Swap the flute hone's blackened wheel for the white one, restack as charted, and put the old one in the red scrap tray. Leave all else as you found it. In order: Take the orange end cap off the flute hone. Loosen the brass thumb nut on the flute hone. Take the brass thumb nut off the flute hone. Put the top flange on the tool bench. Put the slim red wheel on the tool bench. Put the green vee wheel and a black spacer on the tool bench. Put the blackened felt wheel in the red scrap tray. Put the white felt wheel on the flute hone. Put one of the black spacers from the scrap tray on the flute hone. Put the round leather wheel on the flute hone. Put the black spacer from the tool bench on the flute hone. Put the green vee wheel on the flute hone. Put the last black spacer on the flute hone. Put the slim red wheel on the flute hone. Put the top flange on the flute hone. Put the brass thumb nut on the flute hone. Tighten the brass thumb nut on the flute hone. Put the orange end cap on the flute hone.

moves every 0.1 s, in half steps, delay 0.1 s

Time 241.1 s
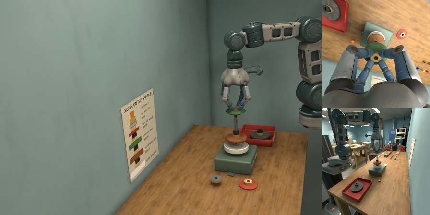C519 R564621581500600500425500434025t500477656i522500655m500521655r479500656e636552586

hold
hold
R500512500
R500524500
R500526500
R502520500
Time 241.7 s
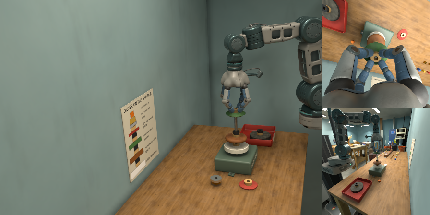C519 R564624581500600500425500434025t500477656i522500655m500520655r479500656e636552586

R500510500
hold
hold
R498504500
R499500502
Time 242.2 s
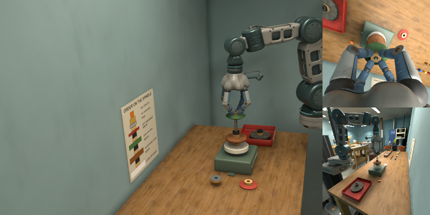C519 R564626581500600500425500434025t500477656i522500655m500520655r478500656e636552586

hold
R500502500
hold
R502500500
R502500500
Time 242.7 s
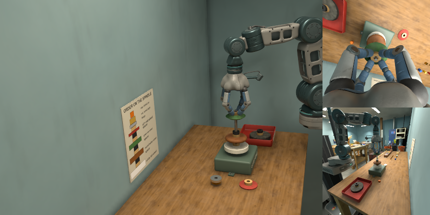C519 R564627581500600500425500434025t500477656i522500655m500520655r478500656e636552586

R502500500
R500502500
hold
R498502500
hold
